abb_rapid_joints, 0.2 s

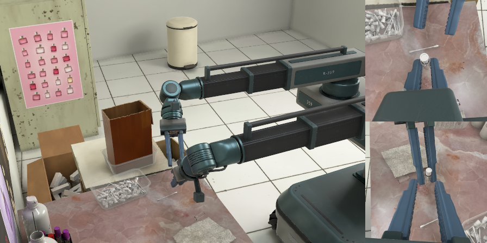R joints 5 120 146 53 -80 -82, 773 -42 640, 24 77 -59, 95 -30 0, 26. L joints -1 147 186 40 -88 -88, 789 3 598, 2 -64 -76, -100 -3 0, 12. Torso joints 292. Camera 1178 987 1413, -33 -80 -50, -92 39 -2
T_ROB_R: MoveAbsJ [4.8,120.3,145.6,53.4,-79.6,-82.5], vmax, fine, tool0;
T_ROB_R: g_MoveTo 25.5;
T_ROB_L: MoveAbsJ [-1.0,146.8,186.1,40.1,-88.1,-88.1], vmax, fine, tool0;
T_ROB_L: g_MoveTo 12.3;
Set_torso [292.0];

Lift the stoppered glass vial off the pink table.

T_ROB_R: MoveAbsJ [4.7,122.0,147.3,53.5,-79.9,-82.7], vmax, fine, tool0;
T_ROB_L: MoveAbsJ [-0.9,148.0,187.3,40.1,-88.9,-89.0], vmax, fine, tool0;
T_ROB_L: g_MoveTo 0.1;
